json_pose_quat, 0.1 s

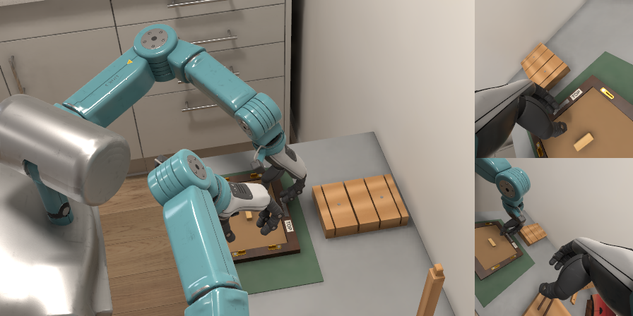R 450 -75 246, 0 1 -100, 99 16 0, 41, tips 15 19 124, 21 75 125, 4 75 125. L 561 139 53, -35 2 -94, -93 6 35, 30, tips 15 -24 124, 21 -69 125, 4 -70 125. Base. Camera 306 -767 1176, 13 67 -73, 97 -24 -4
{"right": {"position": [0.450, -0.075, 0.246], "rotation": [0.005, -0.649, -0.761, -0.004], "gripper": 0.041, "thumb": [0.015, 0.019, 0.124], "index": [0.021, 0.075, 0.125], "middle": [0.004, 0.075, 0.125]}, "left": {"position": [0.561, 0.139, 0.053], "rotation": [0.124, 0.672, -0.719, -0.130], "gripper": 0.030, "thumb": [0.015, -0.024, 0.124], "index": [0.021, -0.069, 0.125], "middle": [0.004, -0.070, 0.125]}, "base": [0.000, 0.000, 0.000]}

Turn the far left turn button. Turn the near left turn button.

{"right": {"position": [0.460, -0.053, 0.203], "rotation": [0.011, -0.675, -0.737, -0.011], "thumb": [0.015, 0.018, 0.124], "middle": [0.004, 0.074, 0.125]}, "left": {"position": [0.552, 0.161, 0.073], "rotation": [0.109, 0.681, -0.717, -0.102], "gripper": 0.042, "thumb": [0.015, -0.018, 0.124], "index": [0.021, -0.075, 0.125], "middle": [0.004, -0.075, 0.125]}}
